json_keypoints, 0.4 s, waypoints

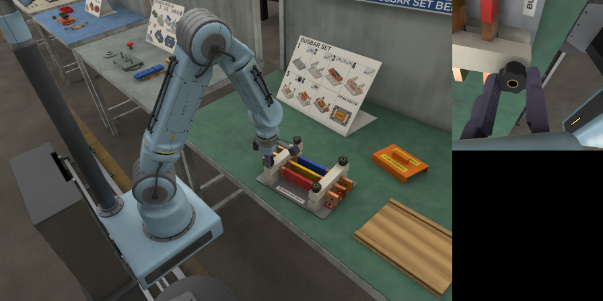R 412 -78 107, 0 0 -100, -86 -52 0, 29. Camera -119 -666 824, 42 65 -63, 78 -62 -12
{"arm": {"points": [411.6, -78.1, 226.7, 432.6, -65.8, 106.7, 391.0, -90.8, 106.7]}}

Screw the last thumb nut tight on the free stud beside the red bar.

{"arm": {"points": [411.0, -67.2, 226.7, 420.5, -69.8, 106.7, 401.1, -65.2, 106.7]}}
